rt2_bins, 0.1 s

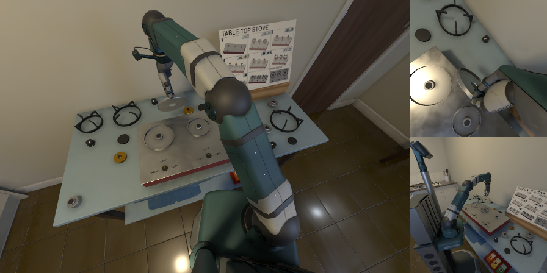R 462 394 234, -55 -34 -76, 66 38 -65, 0, tips 16 46 122, 21 56 125, 5 58 125. Base. Camera 9 183 658, 54 8 -84, 14 -99 0

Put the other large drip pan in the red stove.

0 131 116 128 128 128 124 255 128 128 128 128 128 128 128 128 128 128 128 128
